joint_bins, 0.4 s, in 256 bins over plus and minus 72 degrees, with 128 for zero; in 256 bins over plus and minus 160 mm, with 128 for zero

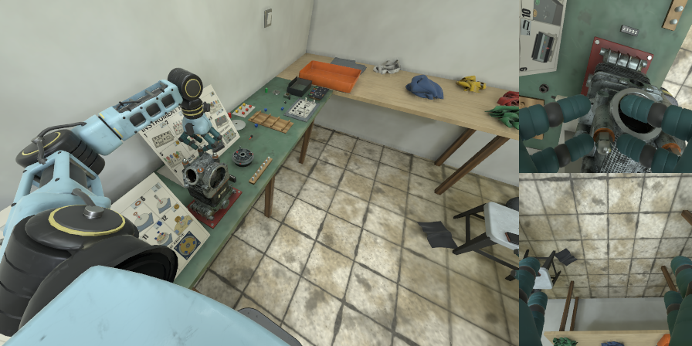R joints -13 91 31 128 90 -88 -51, 419 -340 1137, 34 0 -94, 0 100 0, 112, tips 19 -66 131, 19 66 131, -19 66 131, -19 -66 131. L joints 40 74 -33 92 78 -98 117, 448 469 1020, -1 0 -100, 28 -96 0, 21, tips 19 19 109, 19 -19 109, -19 -17 109, -19 17 109. Torso joints 768. Base. Head 31 49. Camera 120 41 1465, 56 34 -75, 52 -85 0

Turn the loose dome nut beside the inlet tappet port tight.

128 128 128 128 128 128 128 255 128 128 128 128 128 128 128 128 128 128 128 128 129 131 126 128 130 130 167 42 128 128 128 128 129 129 128 128 128 128 128 128 127 128 128 128 128 128
